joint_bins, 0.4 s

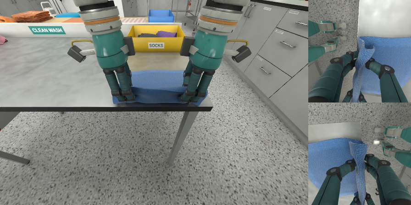R joints 109 42 -121 106 104 -41 -106, 396 -87 837, -5 10 -99, -100 2 5, 0, tips 0 -9 146, 12 7 148, -12 8 148. L joints 105 41 -114 103 103 -46 -105, 397 69 836, -8 -11 -99, 100 3 -8, 0, tips 0 11 146, 12 -5 148, -12 -6 147. Torso joints 483. Base. Head 0 48. Camera 187 0 1037, 67 0 -74, 0 -100 0

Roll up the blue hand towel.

98 120 157 64 198 65 56 0 128 128 128 128 128 128 128 128 128 104 116 152 65 191 73 64 0 128 128 128 128 128 128 128 128 128 128 128 128 128 128 128
